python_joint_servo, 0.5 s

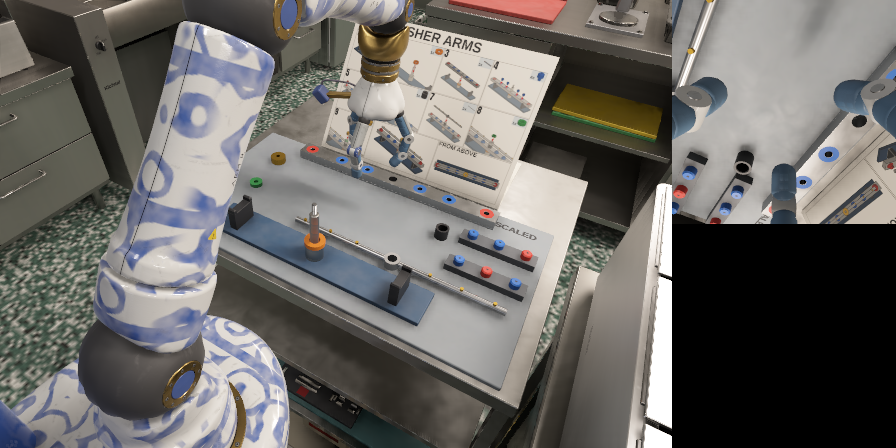R joints 1 29 3 82 -2 71 2, 558 9 138, -5 -1 -100, 100 0 -5, 71, tips 0 -46 147, 37 21 147, -37 21 147. Torso joints 518. Base. Camera -49 -270 598, 64 36 -68, 51 -86 3
arm.servo_j([0.017, 0.510, 0.054, 1.439, -0.034, 1.243, 0.041])
arm.gripper.move(0.071)
arm.move_thumb(0.000, -0.046, 0.147)
arm.move_index(0.037, 0.021, 0.147)
arm.move_middle(-0.037, 0.021, 0.147)
torso.move(0.518)
base.move(0.000, 0.000, 0.000)

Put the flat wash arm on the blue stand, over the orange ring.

arm.servo_j([0.019, 0.850, 0.045, 1.018, -0.041, 1.331, 0.022])
arm.gripper.move(0.065)
arm.move_thumb(0.000, -0.041, 0.147)
arm.move_index(0.035, 0.020, 0.147)
arm.move_middle(-0.036, 0.021, 0.147)
